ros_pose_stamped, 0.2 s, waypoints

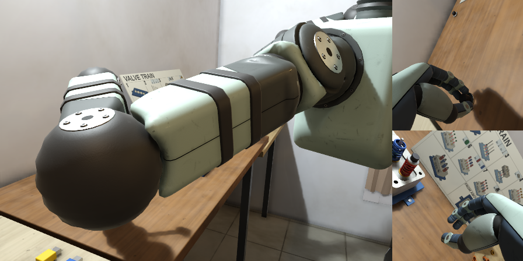R 519 -206 157, 0 0 -100, 87 50 0, 15, tips 12 26 105, 20 53 105, 6 53 105, -9 34 55. L 391 368 56, 0 0 -100, -100 7 0, 10, tips 13 -28 104, 20 -49 105, 5 -51 105, -8 -35 51. Base. Camera -138 584 350, 72 -64 -27, -66 -75 3
right_pose: {position: {x: 0.5191, y: -0.2057, z: 0.1565}, orientation: {x: -0.499, y: -0.866, z: 0.001, w: 0.000}}
right_gripper: {position: 0.0148}
right_thumb: {thumb_x: 0.0123, thumb_y: 0.0258, thumb_z: 0.1047}
right_index: {index_x: 0.0199, index_y: 0.0531, index_z: 0.1053}
right_middle: {middle_x: 0.0055, middle_y: 0.0532, middle_z: 0.1053}
right_ring: {ring_x: -0.0085, ring_y: 0.0336, ring_z: 0.0553}
left_pose: {position: {x: 0.3911, y: 0.3683, z: 0.0557}, orientation: {x: 0.683, y: -0.730, z: -0.001, w: 0.000}}
left_gripper: {position: 0.0100}
left_thumb: {thumb_x: 0.0126, thumb_y: -0.0276, thumb_z: 0.1037}
left_index: {index_x: 0.0200, index_y: -0.0493, index_z: 0.1049}
left_middle: {middle_x: 0.0053, middle_y: -0.0510, middle_z: 0.1045}
left_ring: {ring_x: -0.0084, ring_y: -0.0349, ring_z: 0.0510}
base: {forward: 0.0000, left: 0.0000, turn_left: 0.000}

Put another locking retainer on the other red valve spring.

right_pose: {position: {x: 0.5200, y: -0.2060, z: 0.1558}, orientation: {x: -0.499, y: -0.866, z: 0.001, w: 0.001}}
right_gripper: {position: 0.0152}
right_thumb: {thumb_x: 0.0124, thumb_y: 0.0256, thumb_z: 0.1047}
right_index: {index_x: 0.0199, index_y: 0.0536, index_z: 0.1054}
right_middle: {middle_x: 0.0055, middle_y: 0.0533, middle_z: 0.1053}
right_ring: {ring_x: -0.0085, ring_y: 0.0337, ring_z: 0.0552}
left_pose: {position: {x: 0.4172, y: 0.3422, z: 0.0705}, orientation: {x: 0.699, y: -0.715, z: -0.001, w: 0.001}}
left_gripper: {position: 0.0068}
left_thumb: {thumb_x: 0.0128, thumb_y: -0.0292, thumb_z: 0.1032}
left_index: {index_x: 0.0197, index_y: -0.0476, index_z: 0.1045}
left_middle: {middle_x: 0.0053, middle_y: -0.0507, middle_z: 0.1039}
left_ring: {ring_x: -0.0083, ring_y: -0.0350, ring_z: 0.0510}
